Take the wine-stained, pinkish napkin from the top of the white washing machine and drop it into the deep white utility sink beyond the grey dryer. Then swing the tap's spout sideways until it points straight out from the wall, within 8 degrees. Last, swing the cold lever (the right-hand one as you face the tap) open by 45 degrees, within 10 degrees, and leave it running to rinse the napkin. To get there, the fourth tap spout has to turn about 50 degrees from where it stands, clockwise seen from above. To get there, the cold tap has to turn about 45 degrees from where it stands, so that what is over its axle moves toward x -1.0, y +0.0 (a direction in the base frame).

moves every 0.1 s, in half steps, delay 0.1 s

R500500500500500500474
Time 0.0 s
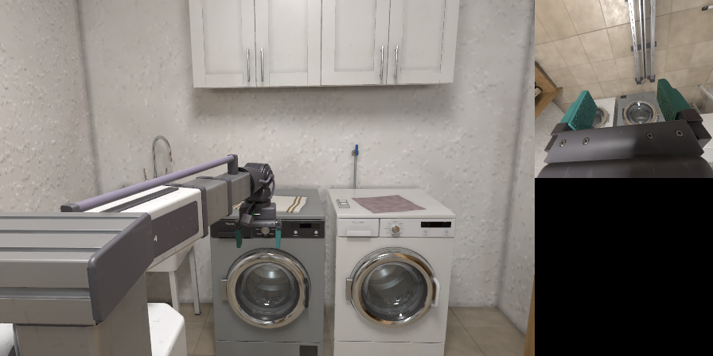C513 R491605501500600500400500506094e481557478

R510500505501496499500
R526500511504490496500
R547500520507482493500
R567498526509474489500
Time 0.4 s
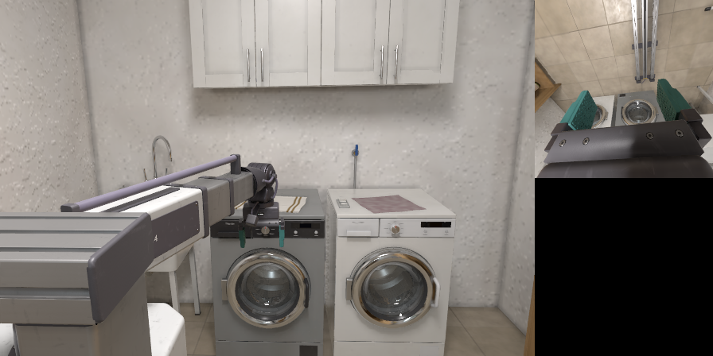C513 R494605503502600502400502501093e482557478

R590498532512466484500
R613496536513458478500
R628492535511454474500
R636490531509452471500
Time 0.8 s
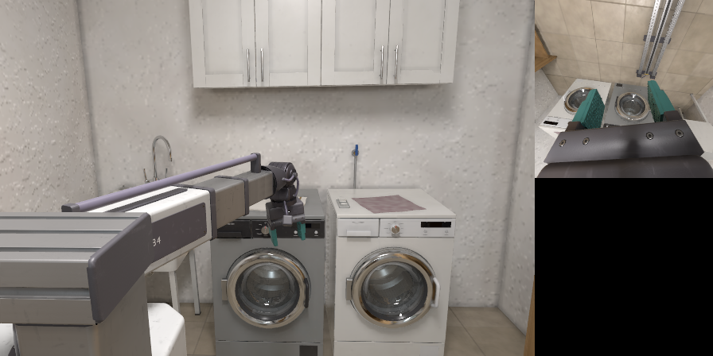C513 R515605509512599512404515475068e494557481

R639488526506452468500
R642486520503452465500
R641484513500454465500
R638482507496454463500
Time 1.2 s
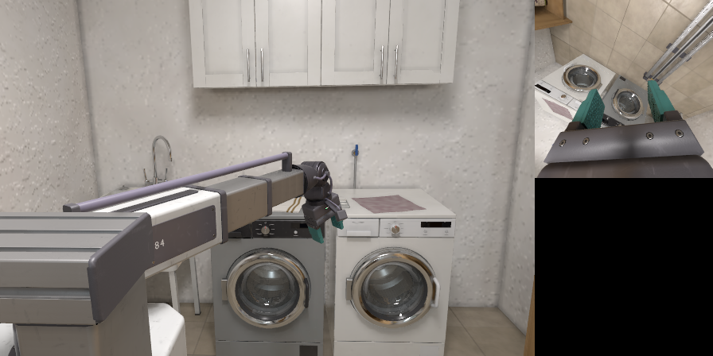C513 R547602515529593523428537442068e518557483

R642480502494456460500
R642478496491458460500
R641476489488458460500
R640474485487460458500
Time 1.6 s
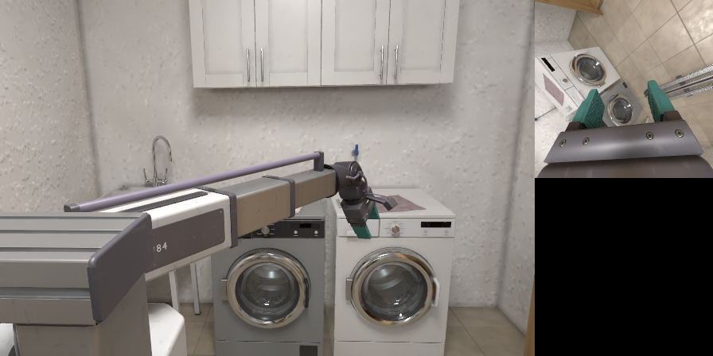C513 R573598514544585528457547423068e533557482

R637472479484462458500
R639470475480464456500
R633470469477466456500
R632468465474466456500
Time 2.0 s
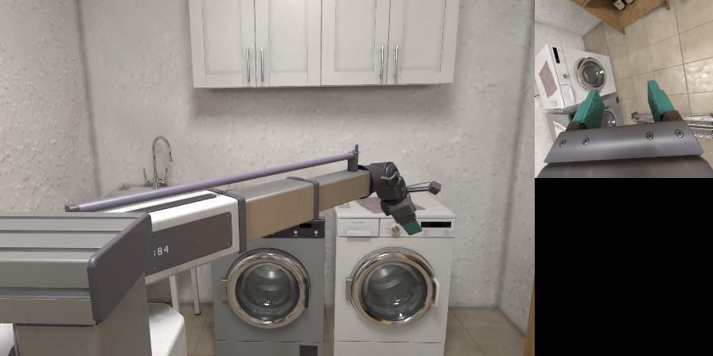C513 R602593510559574532495543410068e553557478

R630468459471468456500
R626468454470472457500
R613470455471476462500
R594474461473480467500
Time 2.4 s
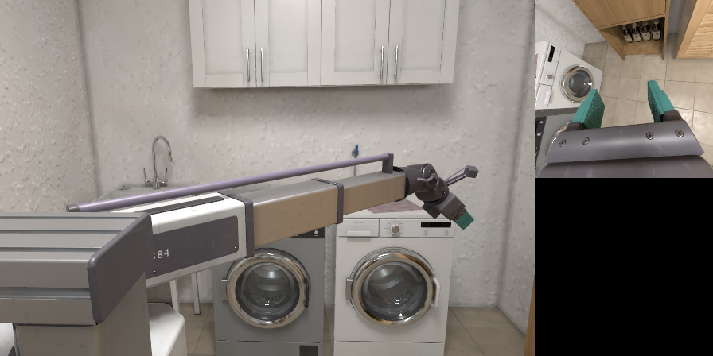C513 R629587501572562532526520405068e571557472

R571478468480484475500
R552484475485490481500
R531488483489494488500
R515494492
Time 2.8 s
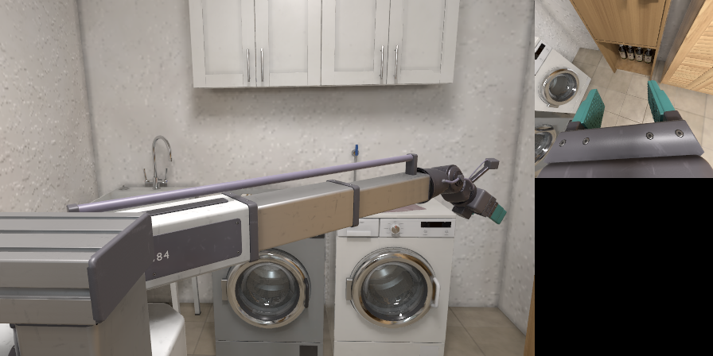C513 R643583495578553532538501407068e584557466

hold
hold
hold
B501500500
B504500500
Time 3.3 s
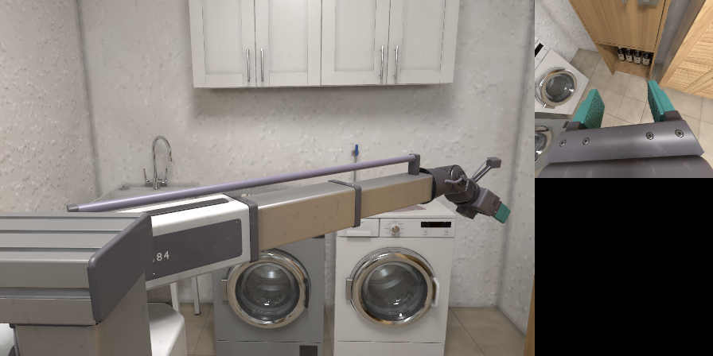C513 R644583495579553532538500407068e584557466

R499500501500500500500 B508500500
B513500500
B518500500
B522500501
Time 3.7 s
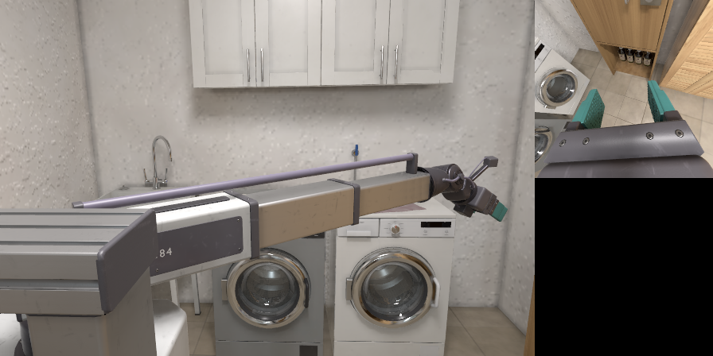C513 R644582499579553532538500407068e584557469

B525500501
B529500500
B533500500
B537500501
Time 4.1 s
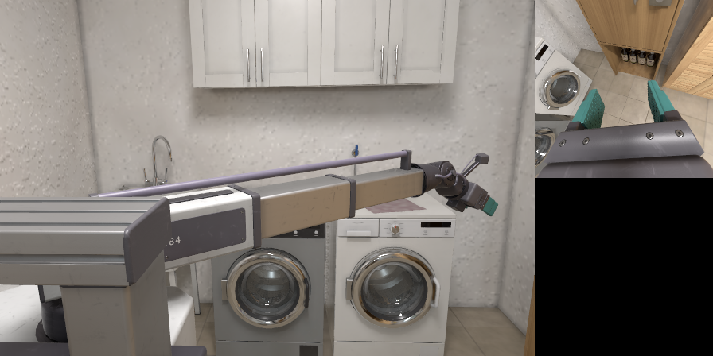C513 R644582510579553532538500407068e585557480

B541500501
B544500501
B548500501
B551500501
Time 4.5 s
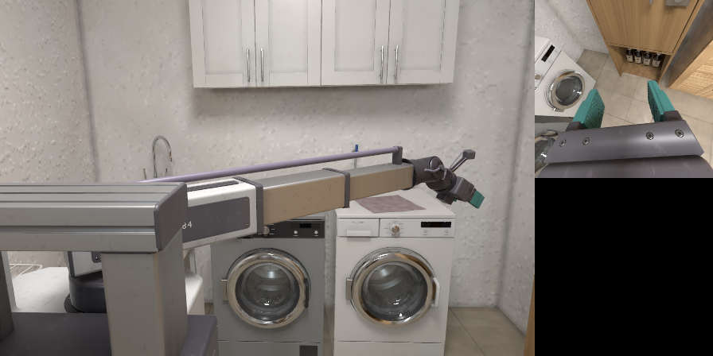C513 R645582532578553532538500408068e586557503

B554500500
B557500500
B559499501
B562499501
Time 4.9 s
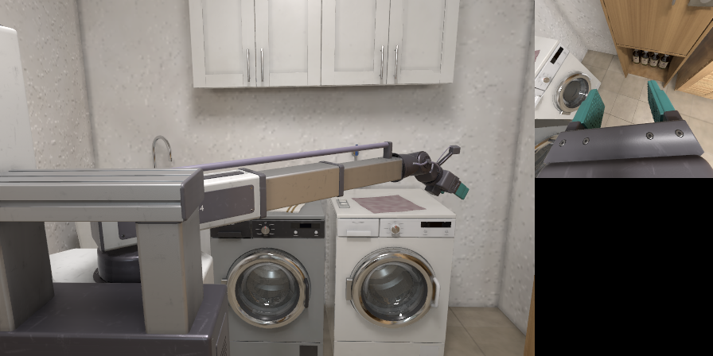C513 R646582554578553532538500408068e587557521

B564500501
B566500501
B569500501
B571499501
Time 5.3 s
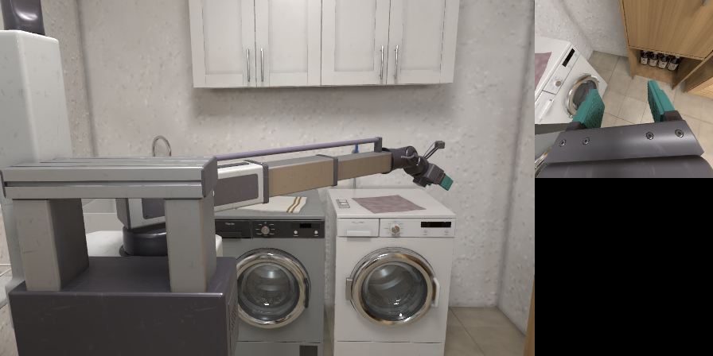C513 R648582583578553533538500408068e588557549

B571499501
B572500502
B574499501
B575499501
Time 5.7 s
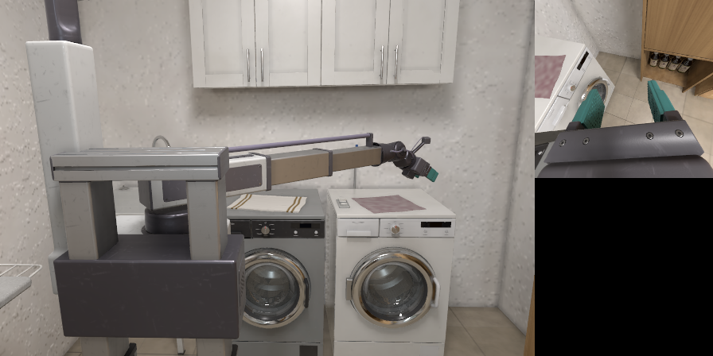C513 R649582619578553533539500408068e590557589

B576499501
B576499502
B576499501
B575499501
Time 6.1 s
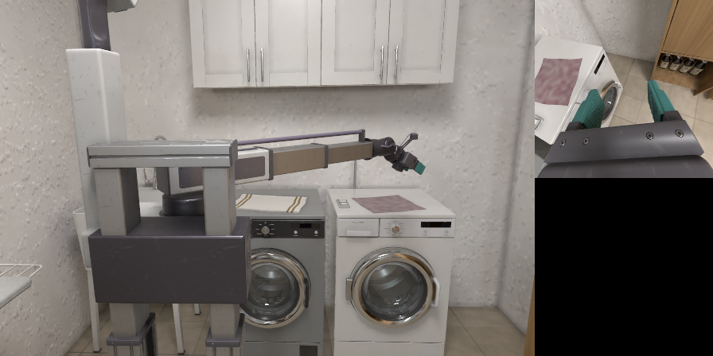C513 R650583649578553533539500408068e591557615

B575499501
B575498501
B575498501
B573499501
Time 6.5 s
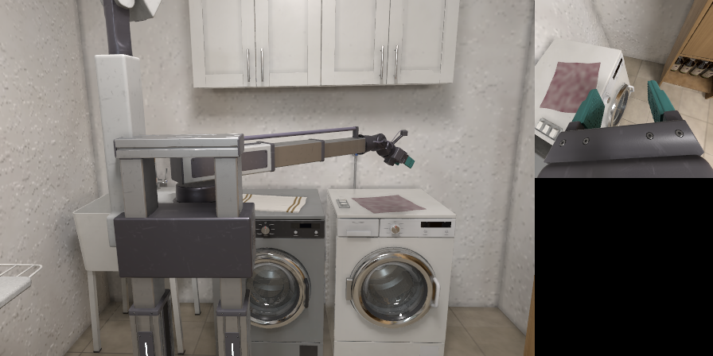C513 R652583682578553533539500408068e593557648

B571499501
B570499501
B567499501
B566498501
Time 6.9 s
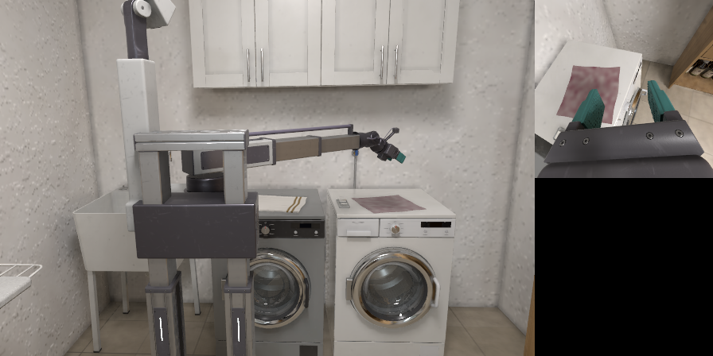C513 R654583717578553534540500408068e595557687

B564498501
B562499501
B558499501
B555498501
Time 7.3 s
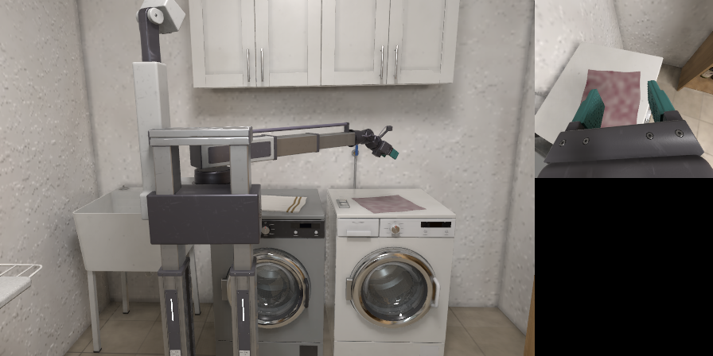C513 R655583742578553534540500408068e596557708

B552499501
B549499501
B546498501
B542499501
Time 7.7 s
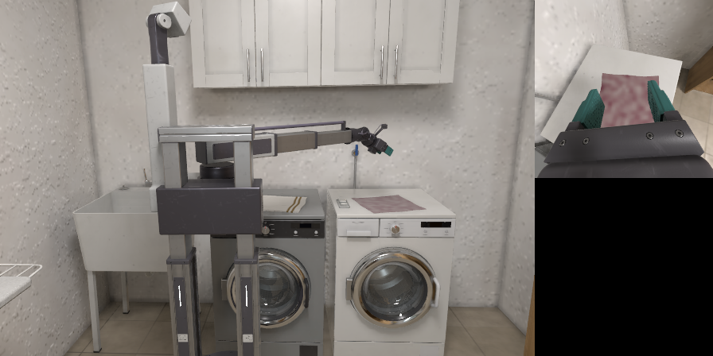C513 R656582765578553534540500408068e597557731

B533500501
hold
hold
hold
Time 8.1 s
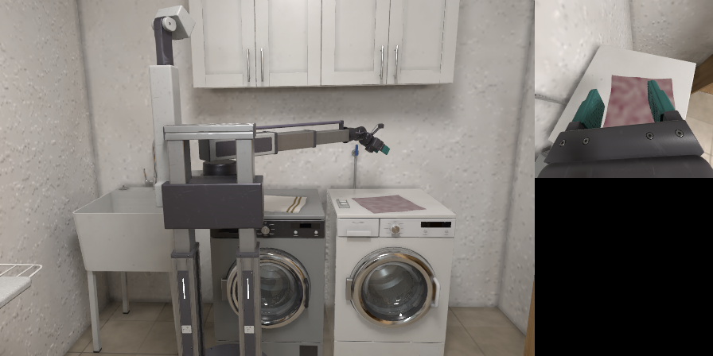C513 R656583777578553534540500409068e597557745

hold
hold
hold
hold
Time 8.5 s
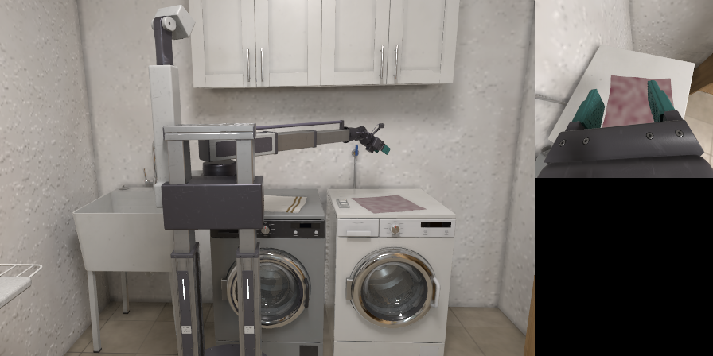C513 R656583776578553534540500409068e597557745

hold
hold
hold
hold
hold
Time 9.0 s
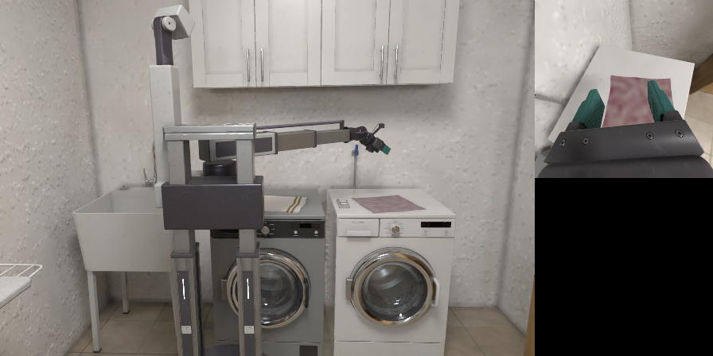C513 R656582775578553534540500409068e598557745

R500502500
R500510500e500510500
R500520500e500520500
R500530500e500530500
R500538500e500536500
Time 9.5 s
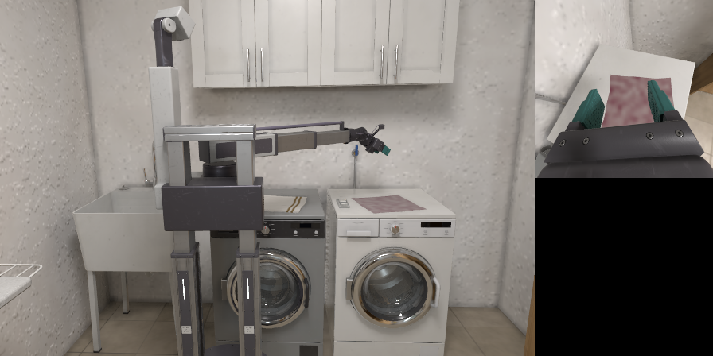C513 R656585775577553534540500409068e598559745

R500546500e501544501
R500554500e503546500
R500560500e504546502
R500558500e504546502
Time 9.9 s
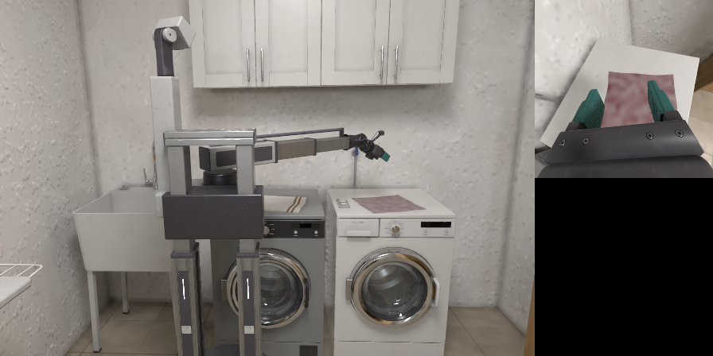C513 R656595775577554534540500409068e598570745

R500552500e501544501
R500552500e500546500
R500552500e500546500
R500552500e500544500
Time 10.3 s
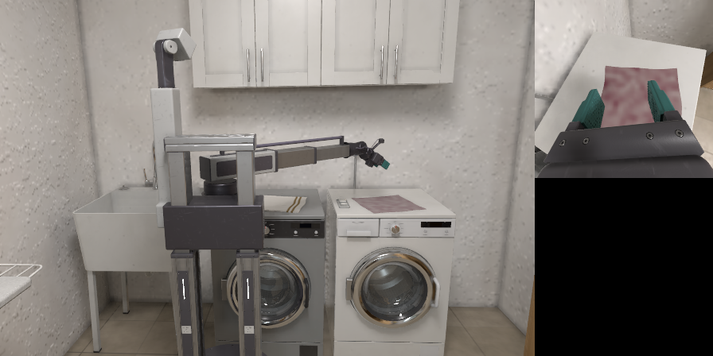C513 R656605775577555534540500409068e598580745

R500552500e500546500
R500552500e500546500
R500552500e500544500
R500552500e500546500
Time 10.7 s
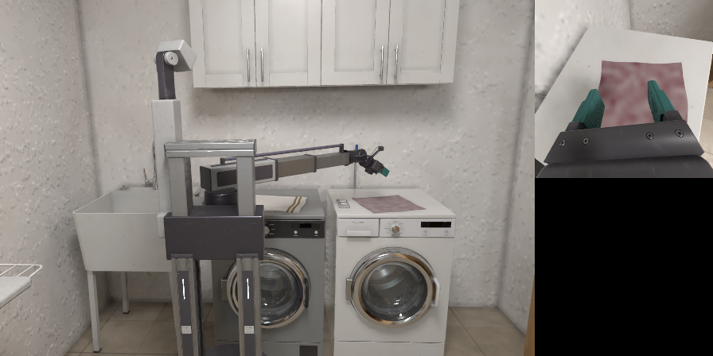C513 R656614775577555534540500409068e598587745

R500554500e501544501
R500554500e501546501
R500550500e500546500
R500550500e500546500
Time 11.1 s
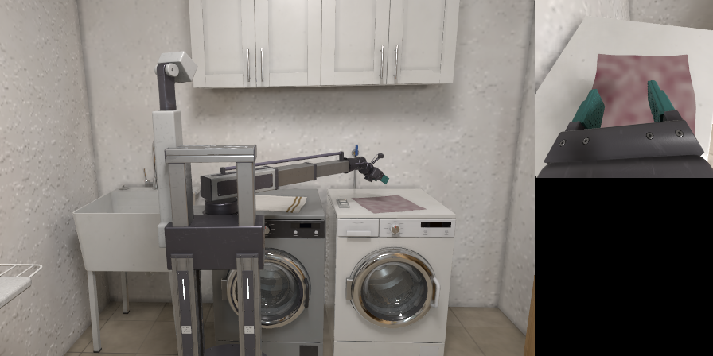C513 R656625775577555534540500409068e598600745

R500552500e500544500
R500554500e501546501
R500552500e500546500
R500552500e500546500
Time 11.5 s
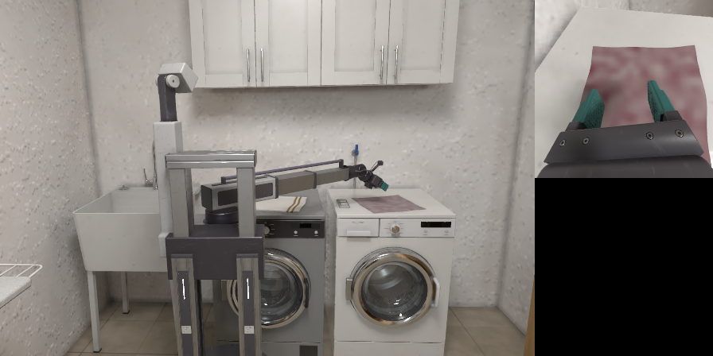C513 R656634775577555534540500409068e598607745

R500550500e500546500
R500544500e497546500
R500534500e497540500
R499522501e497526500
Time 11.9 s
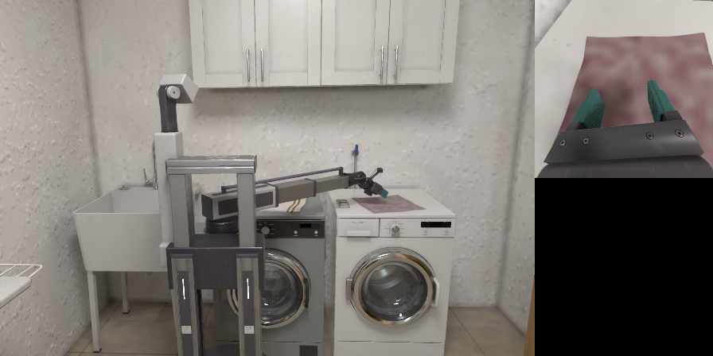C513 R656645775577553534540500409068e598619745

R500510500e500510500
R500502500
hold
hold
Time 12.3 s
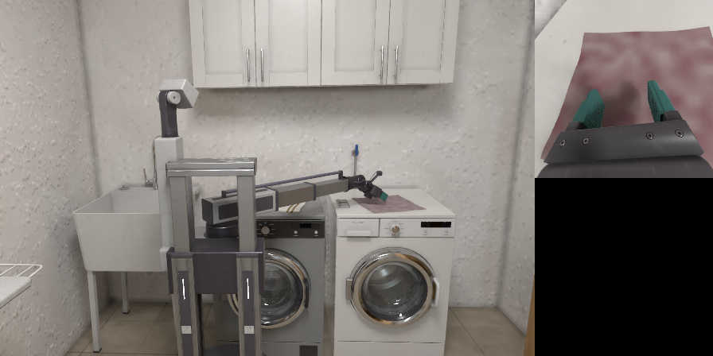C513 R656647776578553534540500409068e597621745

R508502500499500501500
R518506500498502504500
R533510500498502507500
R541514501495502510500
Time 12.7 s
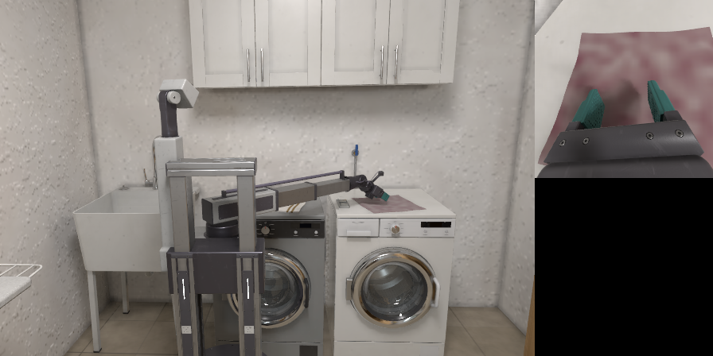C513 R659647776577555533540500408068e599621745

R534520496494502514500
R520524495493502517500
R506520495494502514500
R499516496495500510500
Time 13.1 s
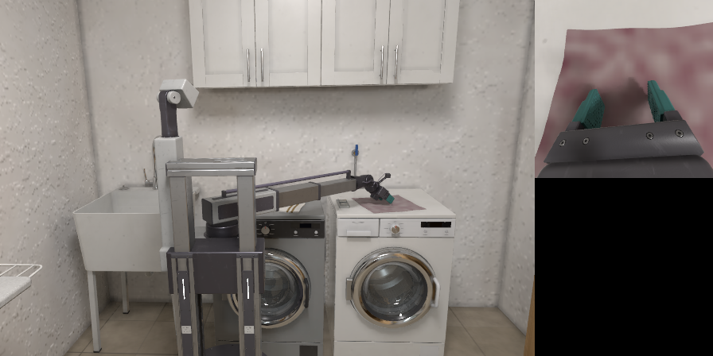C513 R665652775571563530538500408068e608621747

R493512495497500508500
R496510496497500508500
R497508497
hold
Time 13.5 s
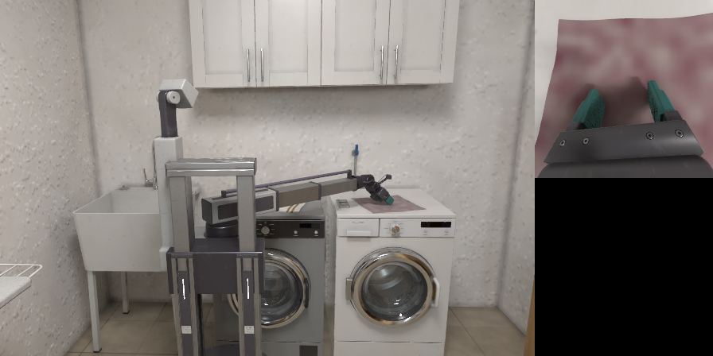C513 R663653774568568528539500408068e610621747

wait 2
R501506501500500503490
R501506501500500503490
R501506501500500503490
R504506502500500503490
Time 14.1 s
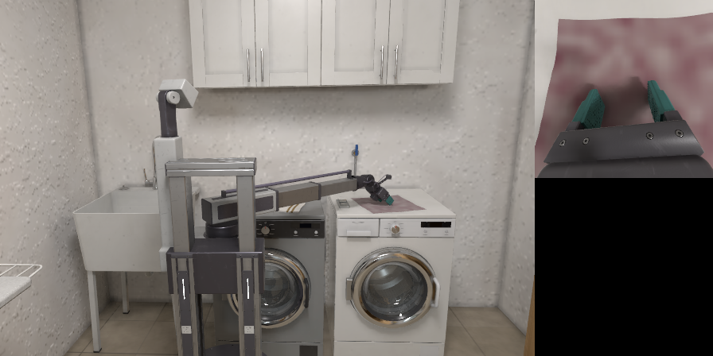C513 R663653774568568528539500408065e609621747

R504506502500500503490
R504506502500500503490
R504506502500500503490
R504506504500500503490
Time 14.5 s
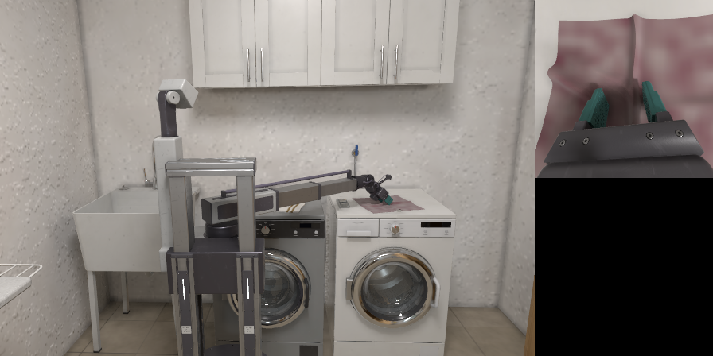C513 R663653774568568528539500408050e609621746

R504506504500500503490
R504506504500500503490
R505506503500500503490
R505506503500500503490
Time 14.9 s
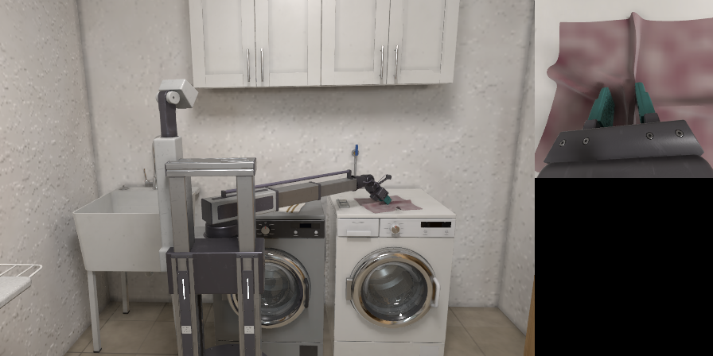C513 R663653774568568529539500408030e609621746

R505506503499500501490
R504506504499500501490
R504506504500500503490
R505506503500500503494
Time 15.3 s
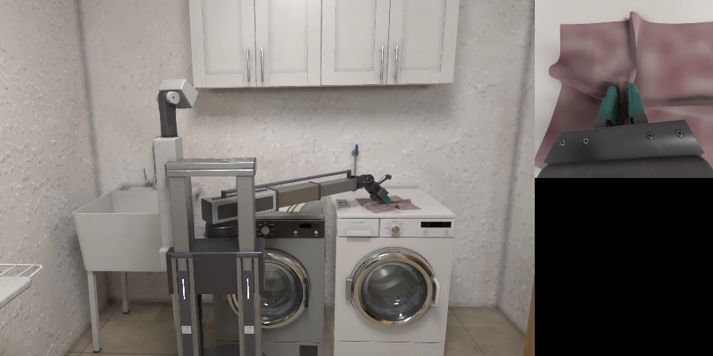C513 R663653774568568528539500408012e609621747

R507506502500500503494
hold
R505506503
hold
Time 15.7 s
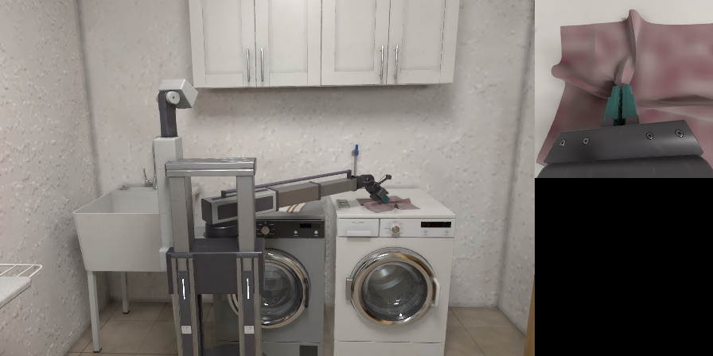C513 R663653774568568529539500408003e609621746

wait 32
R505504503
R505498503
R505486503e503482503
R504472502e503470503
R500458500e501460501
